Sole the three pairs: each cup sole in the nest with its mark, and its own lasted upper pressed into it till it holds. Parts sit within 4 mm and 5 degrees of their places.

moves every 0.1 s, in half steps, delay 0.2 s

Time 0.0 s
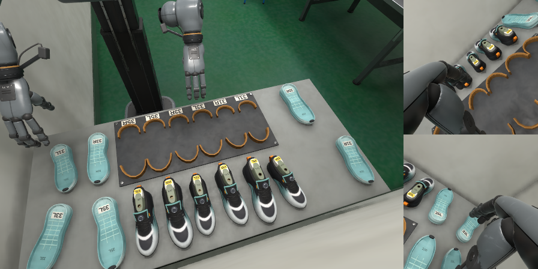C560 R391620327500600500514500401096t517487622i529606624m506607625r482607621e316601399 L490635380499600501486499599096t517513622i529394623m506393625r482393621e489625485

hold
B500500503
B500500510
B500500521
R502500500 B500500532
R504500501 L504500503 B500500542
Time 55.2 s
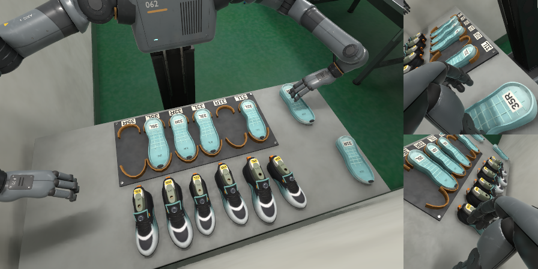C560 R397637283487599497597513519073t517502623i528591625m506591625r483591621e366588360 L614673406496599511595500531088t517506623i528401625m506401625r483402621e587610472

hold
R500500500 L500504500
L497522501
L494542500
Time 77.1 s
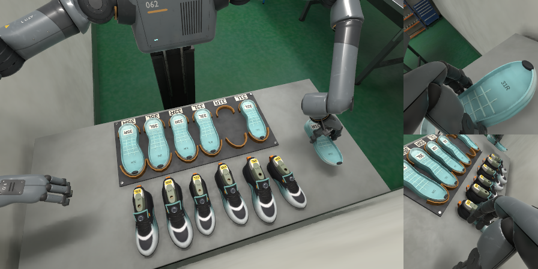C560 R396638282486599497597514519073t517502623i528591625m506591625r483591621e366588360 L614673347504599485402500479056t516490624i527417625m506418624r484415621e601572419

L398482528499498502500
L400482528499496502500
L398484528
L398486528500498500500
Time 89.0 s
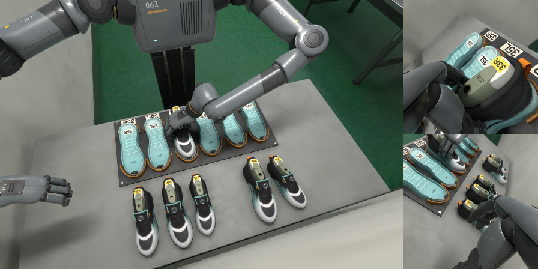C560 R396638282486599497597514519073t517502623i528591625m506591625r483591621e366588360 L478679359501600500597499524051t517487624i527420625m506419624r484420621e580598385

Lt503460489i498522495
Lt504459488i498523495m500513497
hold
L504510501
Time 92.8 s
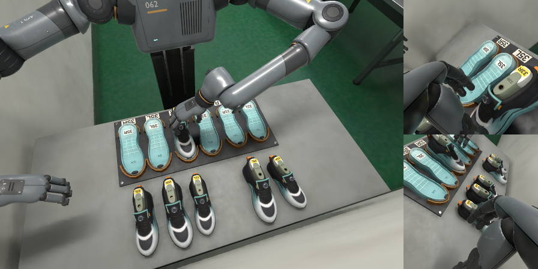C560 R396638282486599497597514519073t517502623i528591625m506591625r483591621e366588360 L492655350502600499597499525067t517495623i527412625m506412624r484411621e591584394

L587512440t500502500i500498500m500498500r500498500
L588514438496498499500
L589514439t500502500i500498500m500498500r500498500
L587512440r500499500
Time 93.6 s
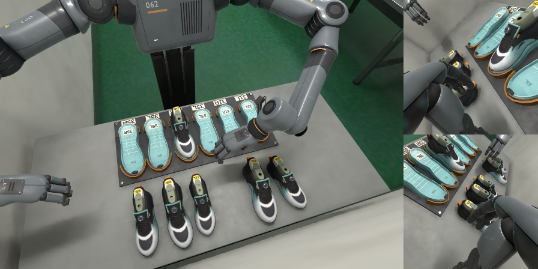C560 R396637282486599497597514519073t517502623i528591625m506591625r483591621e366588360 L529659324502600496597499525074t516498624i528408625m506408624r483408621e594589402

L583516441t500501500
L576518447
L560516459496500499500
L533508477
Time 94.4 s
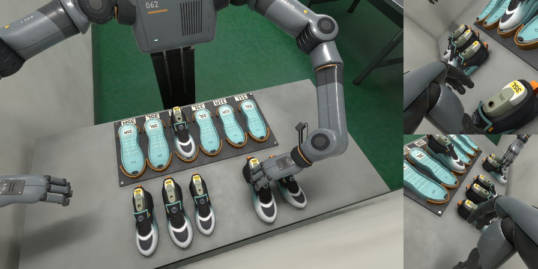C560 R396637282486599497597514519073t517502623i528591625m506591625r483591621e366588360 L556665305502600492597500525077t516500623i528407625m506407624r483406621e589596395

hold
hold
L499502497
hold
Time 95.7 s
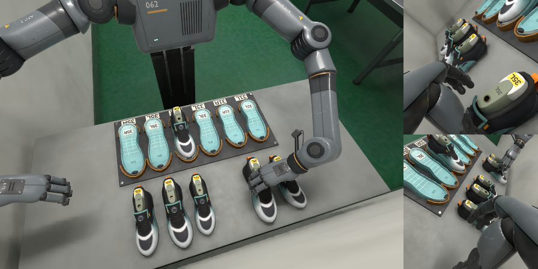C560 R396638282486599497597514519073t517502623i528591625m506591625r483591621e366588360 L556676302502600493596500526077t516500623i528407625m506407624r483407621e583603390

L499534502t500496500i500504500m500504500r500503500
Lt500493500i499508500m500510500r501507500
Lt500503499i499509499m500512500r501511500
Lt500503500i499510500m500512500r501512500
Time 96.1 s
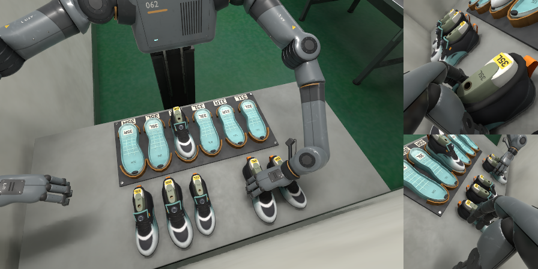C560 R396637282486599497597514519073t517502623i528591625m506591625r483591621e366588360 L556686302502600493596500526064t517492624i527413625m506411624r484412621e580607389

Lt500491500i500502500m500501500r500500499
Lt501470497i500506499m500501499r500501499
Lt502455490i499514497m500504498r500504499
Lt503456490i499519497m500510498r500505500
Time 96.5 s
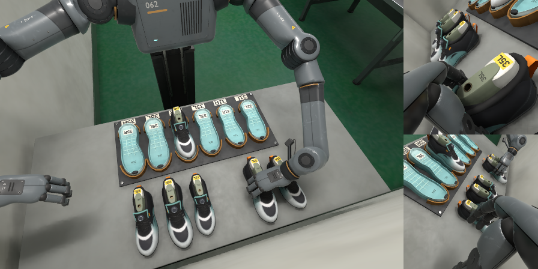C560 R396638282486599497597514519073t517502623i528591625m506591625r483591621e366588360 L555685302502600493597500526059t517496624i526421625m506420625r484419621e580607389

L496494499t503456488i498524496m500515497
L492466499t503457488
L483436501
L454426504
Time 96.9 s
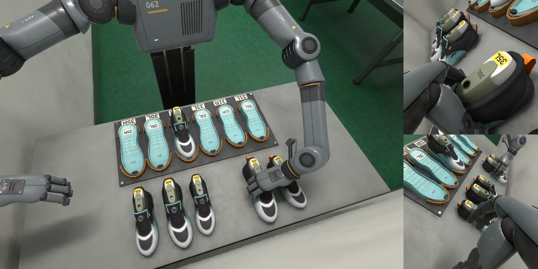C560 R397638282486599497597514519073t517502623i528591625m506591625r483591621e366588360 L556685302502600493597500526055t517489624i527418625m506417625r484415621e581606390

L423430511502500501500
L405436515
L401442518502500501500
L404448523504500501500
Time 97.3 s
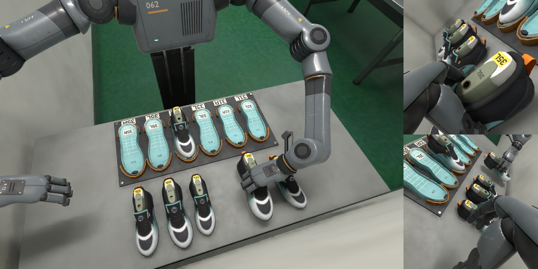C560 R397637282486599497597514519073t517502623i528591625m506591625r483591621e366588360 L544671304502600493596500526055t517489624i527418625m506417625r484415621e585598391

L405446528
L407448533501500503500
L405450539501500503500
L406456543504500501500
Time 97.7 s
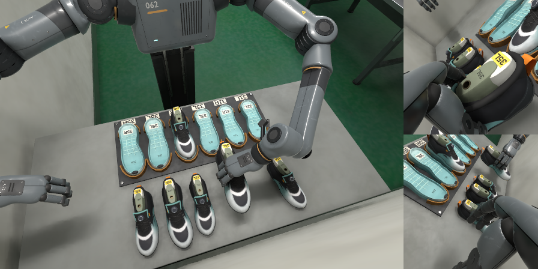C560 R396638282486599497597514519073t517502623i528591625m506591625r483591621e366588360 L525661308502600495596499527055t517489624i527418625m506417625r484415621e586593389

L405460545
L406466549501500503500t504458489
L405468553501500503500
L408474556
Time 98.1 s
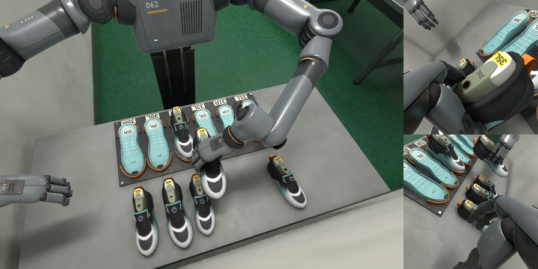C560 R396638282486599497597514519073t517502623i528591625m506591625r483591621e366588360 L504652317502600497596499527055t517489624i527418625m506417625r484415621e584587386

L407480558502500501500
L409494561
L411510561503500503500t504459489i498523496
L417530559e451496463
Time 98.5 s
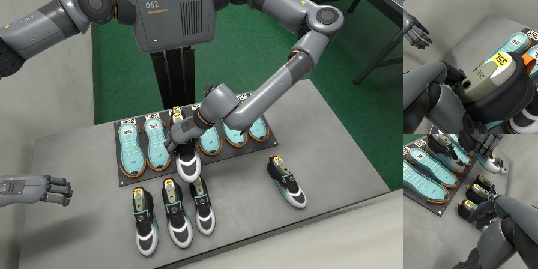C560 R396637282486599497597514519073t517502623i528591625m506591625r483591621e366588360 L484648329501600498596500527055t517489624i527418625m506417625r484415621e579581380

L427542556e449498464
L448538542
L468528527
L477522520502500501500e485534495
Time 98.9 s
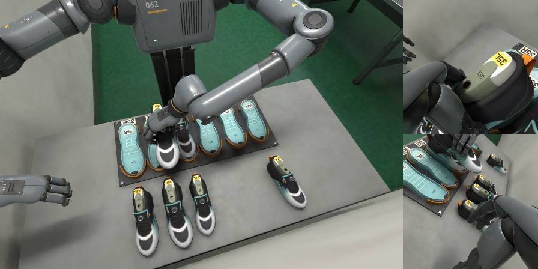C560 R396638282486599497597514519073t517502623i528591625m506591625r483591621e366588360 L464655343500600499596500527055t517489624i527418625m506417625r484415621e567580371

L479522520e501602517
L482522517e503634535
L482528515500498500500e491612533
L475542519e479586527
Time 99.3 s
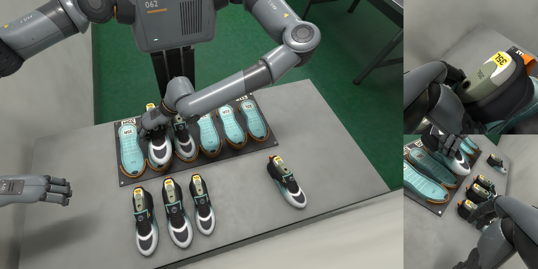C560 R396638282486599497597514519073t517502623i528591625m506591625r483591621e366588360 L459660347500600501596500527055t517489624i527418625m506417625r484415621e565591371

L472546520e477564520
L483524513
hold
hold
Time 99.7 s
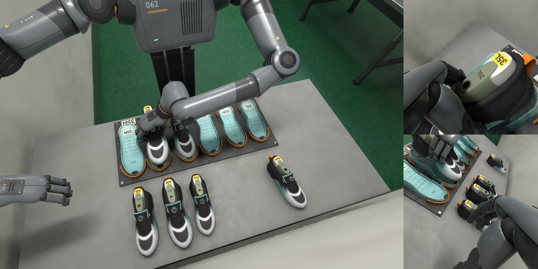C560 R396637282486599497597514519073t517502623i528591625m506591625r483591621e366588360 L454669351500600501596500527055t517489624i527418625m506417625r484415621e562611378

hold
hold
hold
L499496502
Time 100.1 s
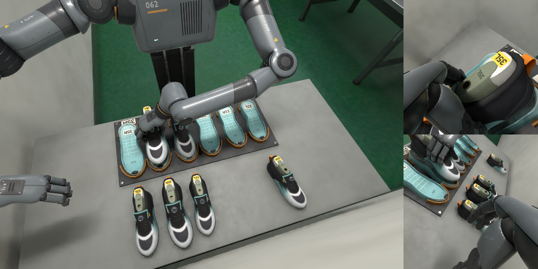C560 R396638282486599497597514519073t517502623i528591625m506591625r483591621e366588360 L453670352500600501596500527055t517489624i527418625m506417625r484415621e562612378

hold
hold
L503512503e499524515
L503526503498502499500e498542527
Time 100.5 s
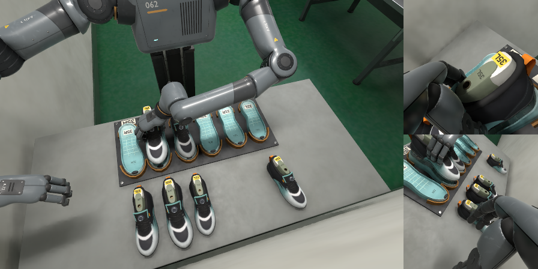C560 R396638282486599497597514519073t517502623i528591625m506591625r483591621e366588360 L453670352500600500596500527055t517489624i527418625m506417625r484415621e562612378

L503532503e495544528
L502528501e493540527
L502528501
L500524500
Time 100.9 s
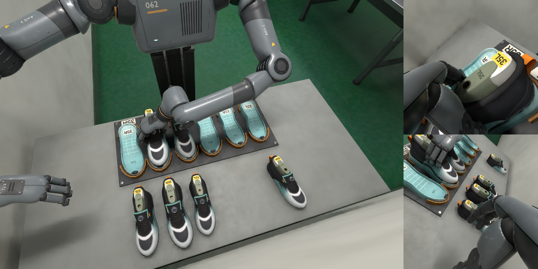C560 R396638282486599497597514519073t517502623i528591625m506591625r483591621e366588360 L454677352500600500596500526055t517489624i527418625m506417625r484415621e561622384

L502522501
L502522501
hold
L502520501
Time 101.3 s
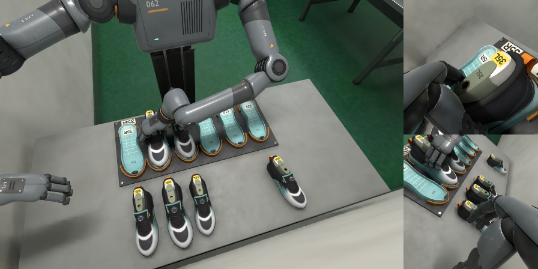C560 R397637283486599497597514519073t517502623i528591625m506591625r483591621e366588360 L453678352499600499596501526055t517490624i527419625m506418624r484416621e560623385

L502510501t503457489r500506500
L502500501
L502492501
L502484501
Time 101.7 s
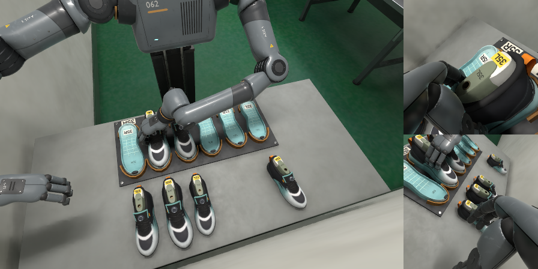C560 R396638283486599497597514519073t517502623i528591625m506591625r483591621e366588360 L453678352500600499596500526055t517490624i527419625m506418624r484416621e560623384

L502482501
hold
hold
L499496502
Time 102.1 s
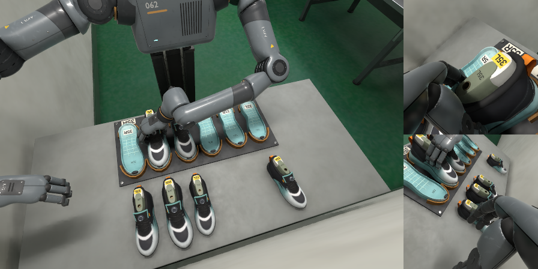C560 R396637282486599497597514519073t517502623i528591625m506591625r483591621e366588360 L454676352500600500596500526055t516490624i527419625m506418625r484416621e561622384

Lt504460490i498521496m500513497r500506499
L501502503t504463492i498519497m500512498r500505499
L501510503t502473496i499514499m500509499r500504500
Lt500491500i500505500m500503500r500501500
Lt500501500i500499500m500499500r500499500
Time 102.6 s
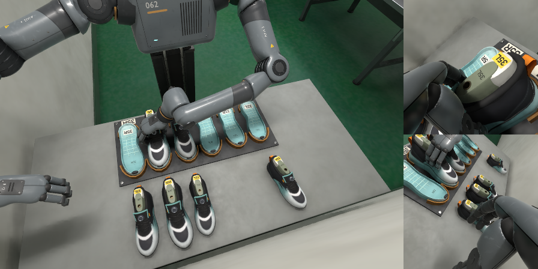C560 R396637282486599497597514519073t517502623i528591625m506591625r483591621e366588360 L454678352500600500596500526056t517490624i527418625m506417625r484416621e560623385

L500496500t500501500r500499500
L502494501t500501500i500498500m500498500r500498500
Lt500502500i500498500m500498500r500497500
Lt500505500i501495500m500495500r499494500
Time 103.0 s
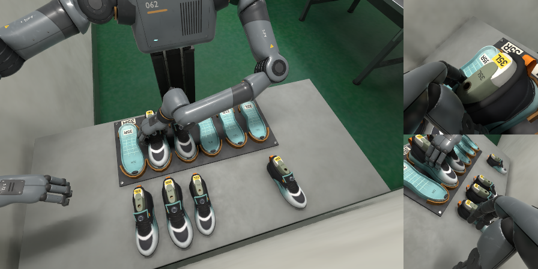C560 R396638282486599497597514519073t517502623i528591625m506591625r483591621e366588360 L454677352500600500596500526060t517493624i527417625m506415625r484414621e560622385

Li501494500m500495500
Lt500502500i500496500m500497500r500498500
Lt500499500i500500499m500500499r500501500
Li500501500m500501500r500503500
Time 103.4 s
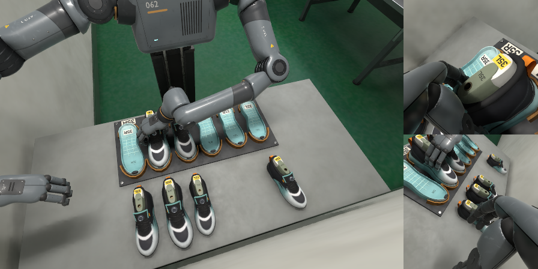C560 R396638282486599497597514519073t517502623i528591625m506591625r483591621e366588360 L454677352500600500596500526069t516497624i527411625m506411625r483409621e560622385

L500482500i500501500m500501500
L500448500t500499500
L504418499
L514402496e518458478
L537414489500498500500
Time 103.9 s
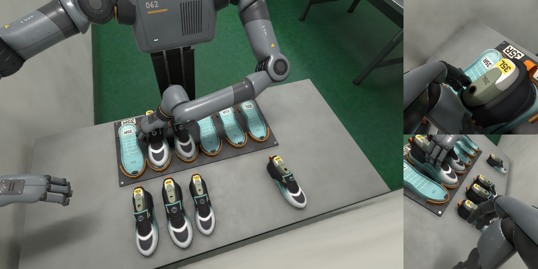C560 R396638282486599497597514519073t517502623i528591625m506591625r483591621e366588360 L454669352500600500596500526067t517496624i527412625m506412625r484412621e562619383

L570442479500496500500r500499500
L596468470i500499500m500499500
L605490467503496499500
L605502467503496499500
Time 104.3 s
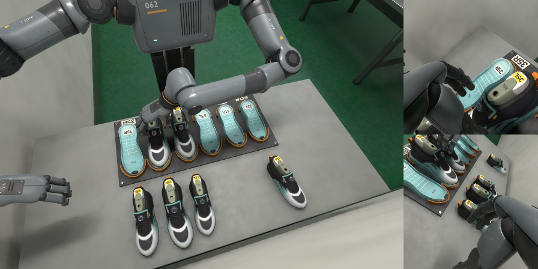C560 R396638282486599497597514519073t517502623i528591625m506591625r483591621e366588360 L465653348500600499596500528067t517495624i527412625m506412625r484411621e573612385

L605510467501496498500
L604512467500496500500t500501500
L604514467500496500500
L605514467501494498500
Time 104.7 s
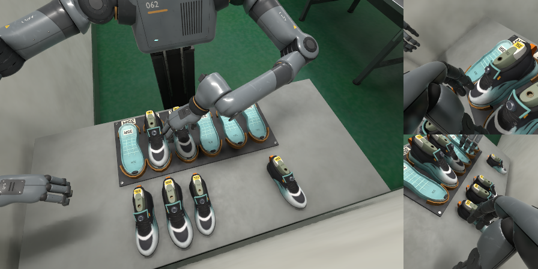C560 R396637282486599497597514519073t517502623i528591625m506591625r483591621e366588360 L488654341500600500595500531068t517495624i527411625m506411625r484411621e585609397

L605514467
L605514467500496500500r500499500
L605514467500494500500
L603514468
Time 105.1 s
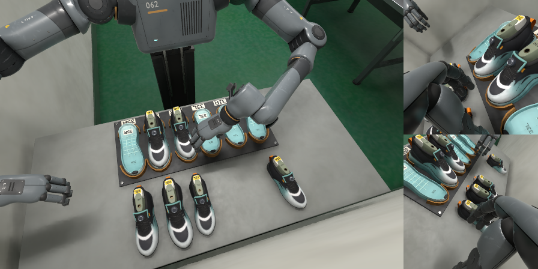C560 R396637282486599497597514519073t517502623i528591625m506591625r483591621e366588360 L508656335500600500594500534068t517496624i527411625m506411625r484411621e590608405

L603514468501496498500
L603514468503496499500i500499500m500499500
L604514467502496501500
L604514467500494500500
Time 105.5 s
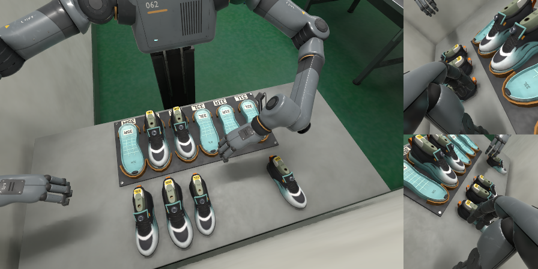C560 R396637282486599497597514519073t517502623i528591625m506591625r483591621e366588360 L534660326500600500593500538068t517496624i527411625m506411625r484410621e593606411

L603514468
L604514467501496498500t500501500
L601514468501494498500
L599512467
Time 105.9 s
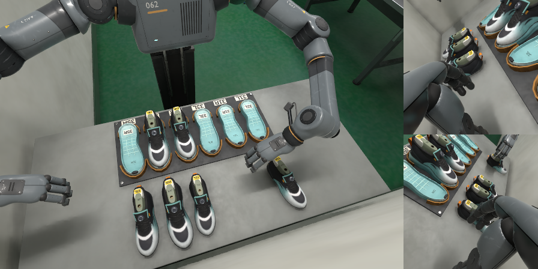C560 R396637282486599497597514519073t517502623i528591625m506591625r483591621e366588360 L554662320499600501592500540069t517496624i527410625m506410625r484410621e593606411

L596512470500496500500
L568508478
L530504491
hold
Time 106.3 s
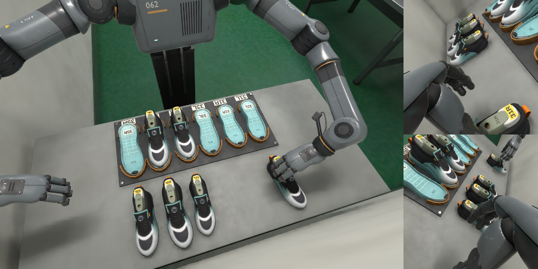C560 R396637282486599497597514519073t517502623i528591625m506591625r483591621e366588360 L576665313499600501590500543070t516497624i527410625m506410625r484410621e591606404

hold
L500500500
hold
L502514494
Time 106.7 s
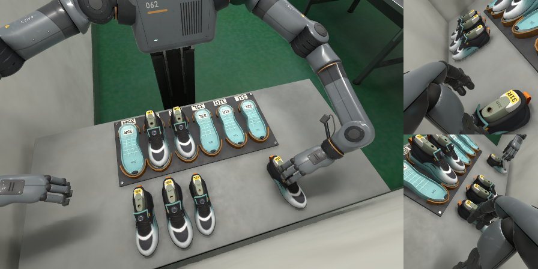C560 R396637282486599497597514519073t517502623i528591625m506591625r483591621e366588360 L580666312499600501590500543070t516497624i527410625m506410625r484410621e590606402

L505536485499500497500
L506556483
L502566488
L500568494t500496500i500504500m500504500r500503500
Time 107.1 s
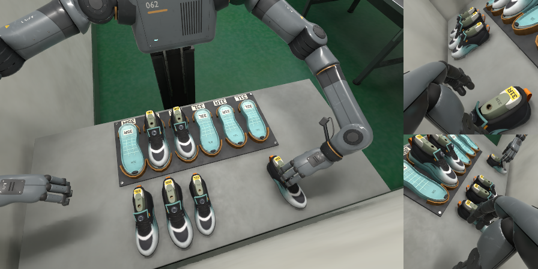C560 R396637282486599497597514519073t517502623i528591625m506591625r483591621e366588360 L581670310500600501590499543070t516497624i527410625m506410625r484410621e588607400

L501564498t501491500i500505500m500503500
L501546503t500499500i500501500m500502500r500502500
L499522502t500497500i500504500m500505500r501506500
L500506500t500493500i499509500m500511500r501511500
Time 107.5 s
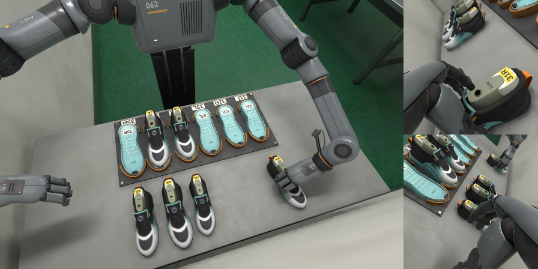C560 R396638282486599497597514519073t517502623i528591625m506591625r483591621e366588360 L581684308500600501590499543064t517493624i527413625m506413625r484412621e581612394

Lt500490500i499511500m500512500r501512500
L502498501t500490500i499511500m500499500r500499500
L502498501t500492499i500503499m500502499r500501500
Lt501476496i499511498m500506498r500503499
